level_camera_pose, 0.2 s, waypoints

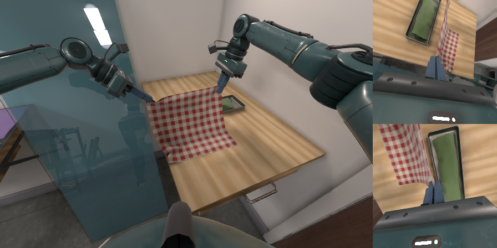R 130 280 518, -25 97 -3, -37 -7 93, 2. L -128 259 418, 69 70 17, 41 -18 -90, 2. Base. Head -2 42. Camera 1249, 0 67 74, 100 0 0
R533570379475597497463493593002 L468565355569570517541482410002 B500500500 E500500

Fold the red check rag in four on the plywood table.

R531570383475597498464492593003 L467565358569570518541483410003
